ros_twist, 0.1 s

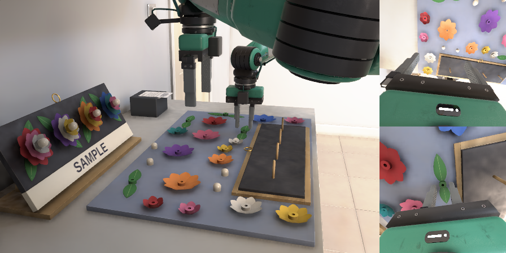R 551 -167 42, 0 1 -100, -100 0 0, 31. L 588 231 237, 0 0 -100, 0 -100 0, 110. Base. Camera 390 943 418, 28 -90 -33, -96 -29 -2

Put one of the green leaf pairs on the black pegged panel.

right_twist: {linear: {x: 0.000, y: 0.001, z: -0.024}, angular: {x: 0.00, y: 0.00, z: 0.00}}
right_gripper: {position: 0.031}
left_twist: {linear: {x: 0.000, y: 0.000, z: 0.000}, angular: {x: 0.00, y: 0.00, z: 0.00}}
left_gripper: {position: 0.110}
cmd_vel: {linear: {x: 0.000, y: 0.000}, angular: {z: 0.00}}
